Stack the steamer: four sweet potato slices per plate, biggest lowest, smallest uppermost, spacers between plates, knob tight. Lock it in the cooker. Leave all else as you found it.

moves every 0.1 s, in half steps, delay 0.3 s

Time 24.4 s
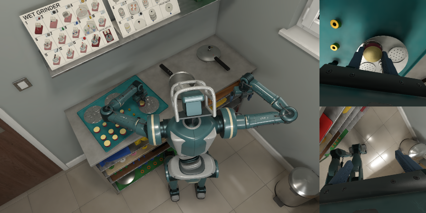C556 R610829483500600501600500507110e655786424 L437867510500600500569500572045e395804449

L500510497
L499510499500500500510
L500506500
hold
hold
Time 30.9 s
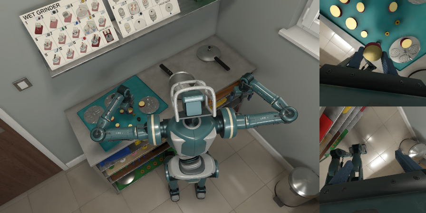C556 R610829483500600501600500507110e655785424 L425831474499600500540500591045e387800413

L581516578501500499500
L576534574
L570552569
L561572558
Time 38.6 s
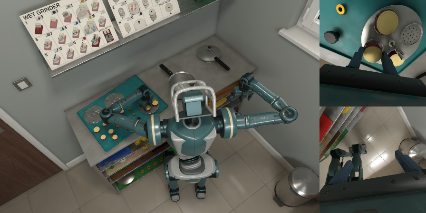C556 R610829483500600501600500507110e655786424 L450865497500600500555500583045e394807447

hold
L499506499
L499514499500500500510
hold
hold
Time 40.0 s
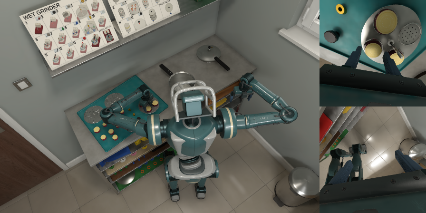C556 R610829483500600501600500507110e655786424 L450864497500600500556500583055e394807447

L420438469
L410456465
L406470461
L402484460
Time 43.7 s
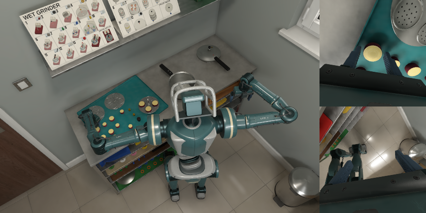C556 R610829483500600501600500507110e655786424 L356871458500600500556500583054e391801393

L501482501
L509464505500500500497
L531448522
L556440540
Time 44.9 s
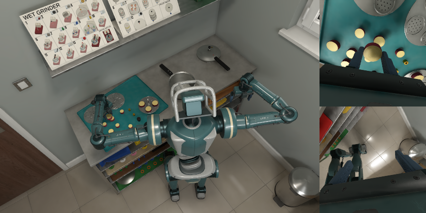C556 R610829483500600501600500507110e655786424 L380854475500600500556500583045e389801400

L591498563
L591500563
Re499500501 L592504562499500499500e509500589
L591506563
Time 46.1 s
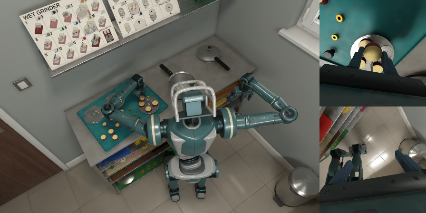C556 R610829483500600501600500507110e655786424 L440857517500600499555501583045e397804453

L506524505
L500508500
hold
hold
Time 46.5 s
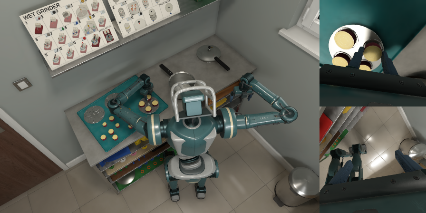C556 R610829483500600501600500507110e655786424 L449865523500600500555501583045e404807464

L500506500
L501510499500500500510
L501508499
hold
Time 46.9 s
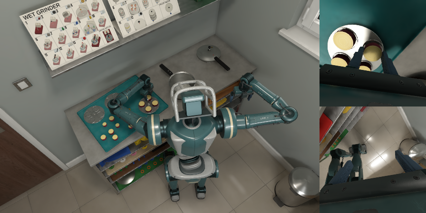C556 R610829483500600501600500507110e655786424 L449866523500600500555500583045e404807464

hold
L500498500
L499486499
L494472495501502499472
L477464471501504499500
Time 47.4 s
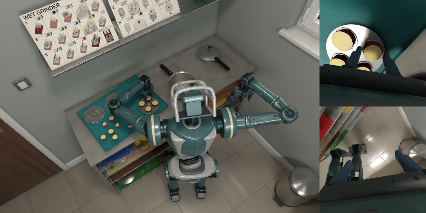C556 R610829483500600501600500507110e655786424 L450867523500600500555500583055e404808464

L458466446500508500500
L441480428499510501500
L437494424500512500500
L437506424500512500500
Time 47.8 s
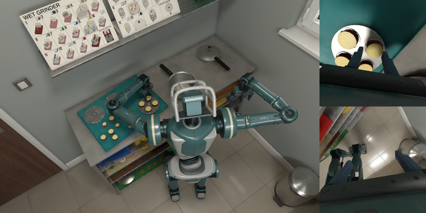C556 R610829483500600501600500507110e655786424 L449864522500600501556499583048e402806461

L438512423500512500500
L439520424497512500500
L444524431497510500500
L458526448500506500500
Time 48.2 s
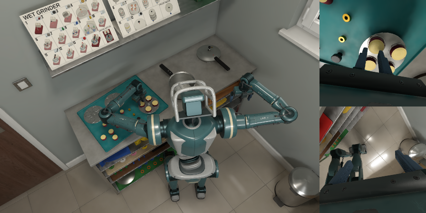C556 R610829483500600501600500507110e655786424 L435861505500600501563499577027e392805443

L474522469500504500500
L489512488
L497504497
hold
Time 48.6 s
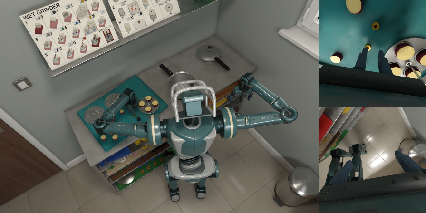C556 R610829483500600501600500507110e655786424 L424865491500600501568499573027e388804425

hold
L500506500500500500496
L500512500
L499520499
L499526499
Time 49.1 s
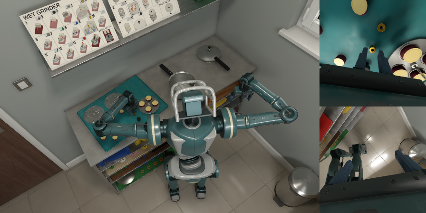C556 R610829483500600501600500507110e655786424 L422867489500600500569500572027e388804423

L500524500
L500516500
L500508500
hold
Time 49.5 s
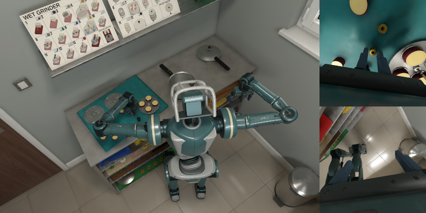C556 R610829483500600501600500507110e655786424 L422871489500600500569500572023e388804423

hold
L500498500500500500491
hold
hold
L500500500500500500495
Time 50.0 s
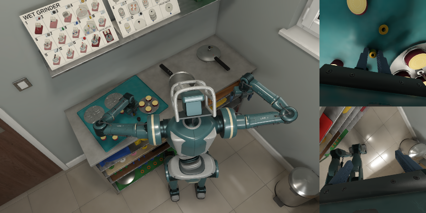C556 R610829483500600501600500507110e655786424 L422873489500600500569500572023e388805423

L500498500
L501486501
L504468504
L519448515
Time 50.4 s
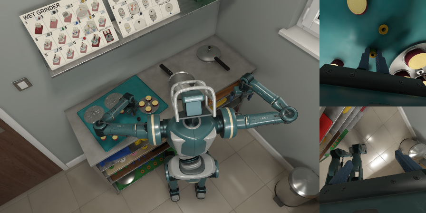C556 R610829483500600501600500507110e655786424 L422873489500600500569500572017e388805423

L537434528
L552430541e509490562
L560436546500502500500e514488574
L563442549e521490581
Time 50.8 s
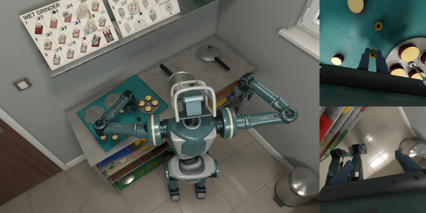C556 R610829483500600501600500507110e655786424 L424867490500600500569500572017e388804424

L566448552e528490582
L569454554e534484582
L566466549
L547486534
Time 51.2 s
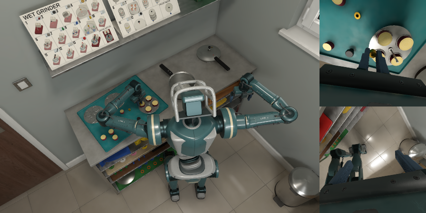C556 R610829483500600501600500507110e655786424 L437851501500600500570500572017e391802439

L526506518
L507512507
L503506503
hold
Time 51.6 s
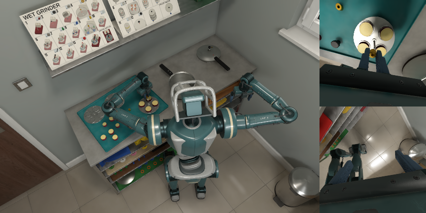C556 R610829483500600501600500507110e655786424 L449846510500600500570500572017e398800455

hold
L499502499
L500506500
L500510500
L499510501
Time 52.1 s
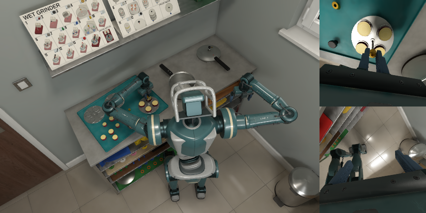C556 R610829483500600501600500507110e655786424 L450847510500600500570500572017e398800456

L499510501
L500510500
L500510500
L500508500
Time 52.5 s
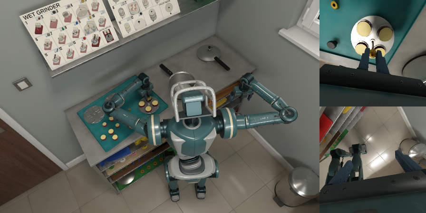C556 R610829483500600501600500507110e655786424 L450849510500600500570500572017e398801456

L500508500
L500510500
L500510500
L500510500
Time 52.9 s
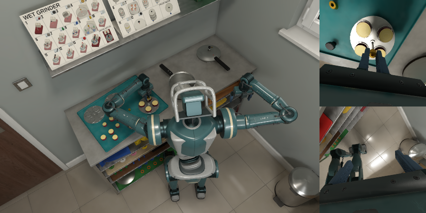C556 R610829483500600501600500507110e655786424 L450851511500600500570500572017e398802456

L500510500
L500508500
hold
hold
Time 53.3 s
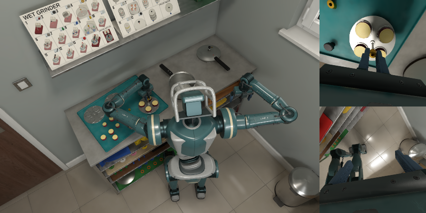C556 R610829483500600501600500507110e655786424 L450853511500600500570500572017e398803456

hold
L500508500
L500520500
L501538499
L501548499
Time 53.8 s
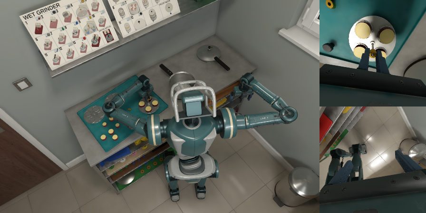C556 R610829483500600501600500507110e655786424 L450854511500600500570500572017e398803456

L500546500
L500536500
L500524500
L500514500
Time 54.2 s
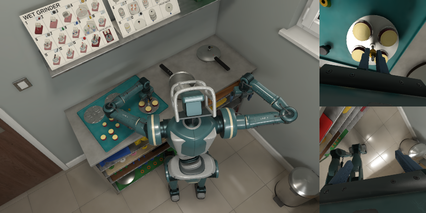C556 R610829483500600501600500507110e655786424 L450861510500600500570500572017e398805456

hold
L500502500
hold
hold
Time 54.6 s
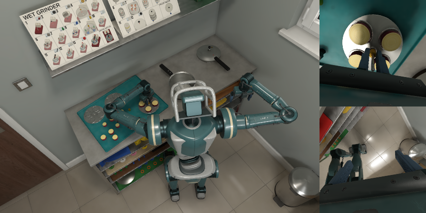C556 R610829483500600501600500507110e655786424 L450867510500600500570500572017e398808456

L500500500500500500510
L500498500500500500508
hold
hold
L500490500
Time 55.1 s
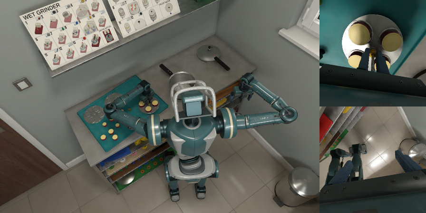C556 R610829483500600501600500507110e655786424 L450867510500600500570500572017e398808456

L500474500
L497444500
L493416502e497464500
L486396504500502500500
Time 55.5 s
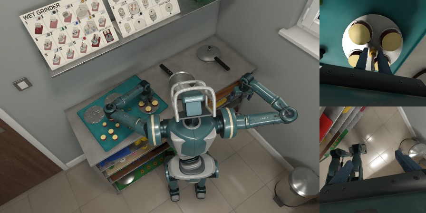C556 R610829483500600501600500507110e655786424 L450866510500600500570500572025e398807456

L476394505
L462400509499504501500
L445408513499506501500
L424428515500506500500
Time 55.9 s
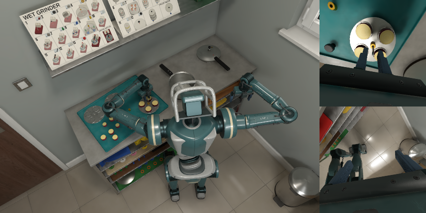C556 R610829483500600501600500507110e655786424 L448850511500600501570500571025e398801455

L406456518500508500500
L395486521500508500500
L394512523500508500500e487504475
L395534521500508500500e489506477
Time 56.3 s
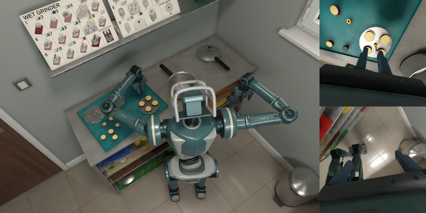C556 R610829483500600501600500507110e655786424 L437831513500600500573500569025e397796453

L399548519500508503500
L405558519500508503500
L409566517501508501500
L415572517501508501500
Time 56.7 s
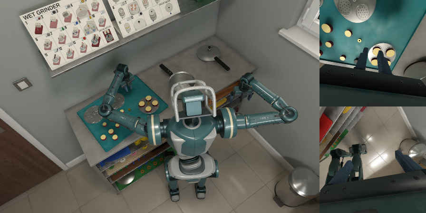C556 R610829483500600501600500507110e655786424 L415832517501600500577499564025e394796448

L420576514501508501500
L427582515500506500500
L434586513500506500500
L450580511
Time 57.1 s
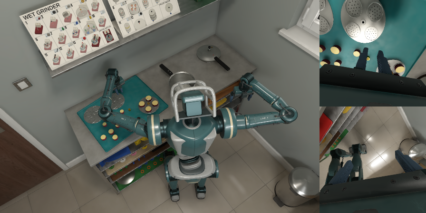C556 R610829483500600501600500507110e655786424 L398843520500600500580500560025e393801446

L472562507
L489538503e503506508
hold
L499502501
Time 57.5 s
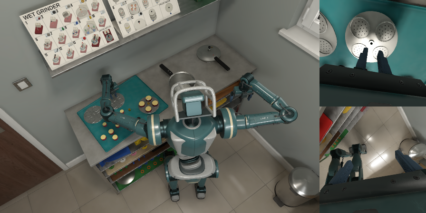C556 R610829483500600501600500507110e655786424 L382862523501600499583500556025e395806450

hold
hold
L501502499500498500500
L503506500499494501500
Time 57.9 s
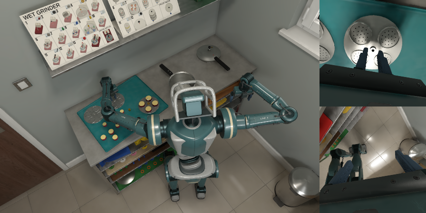C556 R610829483500600501600500507110e655786424 L380867524501600500583500556025e396807451

L501510501500488503500
L501512501501486501500
L500516500500490500500
L500520500
L500514500500498500500
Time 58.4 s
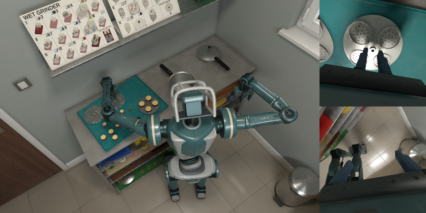C556 R610829483500600501600500507110e655786424 L380868524500600500580501560025e396807451

hold
hold
L500500500500500500489
hold
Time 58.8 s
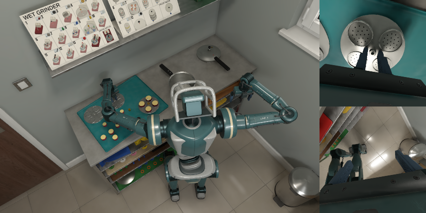C556 R610829483500600501600500507110e655786424 L380872524500600500577501564025e396808451

hold
L500500500500500500494
L500498500
L504482501
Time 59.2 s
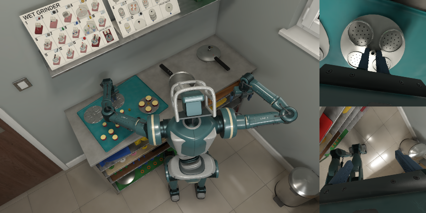C556 R610829483500600501600500507110e655786424 L380872524500600500577500564018e396808451

L514462499
L542444492
L574436486500498500500
L594438482500496500500
L601446481500494497500
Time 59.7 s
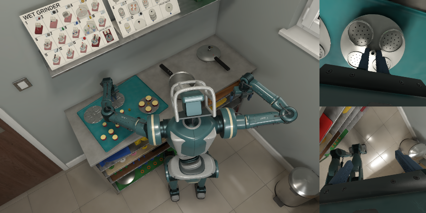C556 R610829483500600501600500507110e655786424 L381868524500600500577501564017e395807450

L605452479e494484489
L606458477499496499500e500484500
L609462477499496499500e505488510
L608464479499494499500e508490518
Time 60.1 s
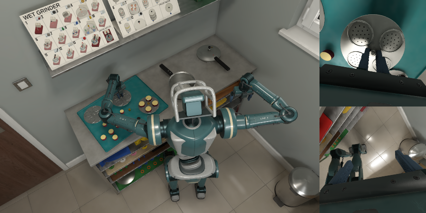C556 R610829483500600501600500507110e655786424 L396857521499600500576501565017e393804445

L609468477e510492522
L611472479500496500500e516492533
L611482479500494500500e517490535
L605490479
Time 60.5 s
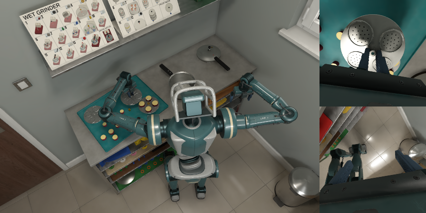C556 R610829483500600501600500507110e655786424 L421847516500600500573500568017e394801447

L573510485499498499500
L539522492
L514520496
hold
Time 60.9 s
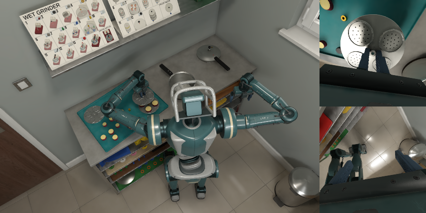C556 R610829483500600501600500507110e655786424 L444844511499600500571501571017e397799454

hold
hold
hold
L500500500
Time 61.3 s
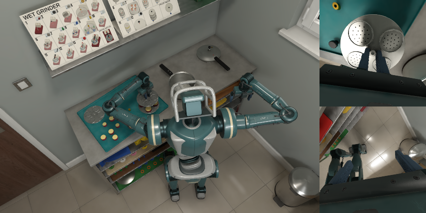C556 R610829483500600501600500507110e655786424 L450847510500600500570500571017e399800456

L500504500
L500508500
L499510501
L499510501
L500510500
L501508499
